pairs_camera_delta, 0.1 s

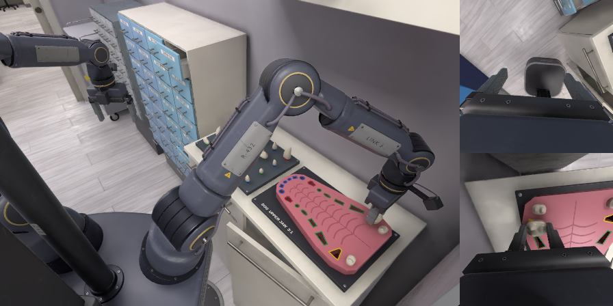R 392 165 713, 5 74 67, -81 42 -41, 38. L -385 -122 911, 4 75 66, 99 4 -11, 110. Base. Camera 1454, -4 -75 -66

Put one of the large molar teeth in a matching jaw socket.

R: position x=+1 y=+5 z=+4 rotation rx=-0.1 ry=-0.1 rz=+0.1 grip=-10 | L: position x=+0 y=+0 z=+0 rotation rx=+0.1 ry=+0.0 rz=+0.0 | base forward=+0 left=+0 turn_left=+0.0
